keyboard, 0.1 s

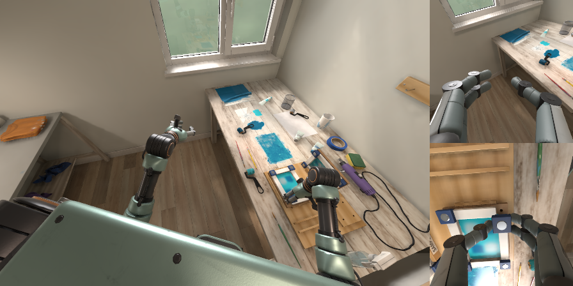R 372 702 212, -2 100 0, -97 -2 -25, 26, tips 0 -21 144, 12 22 146, -12 22 146. L -141 492 482, 16 49 86, 95 17 -27, 34, tips 0 26 145, 12 -25 146, -12 -25 146. Base. Head 14 52. Camera 787, 0 79 62, 100 0 0

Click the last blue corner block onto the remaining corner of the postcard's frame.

R> f6 s3 x15
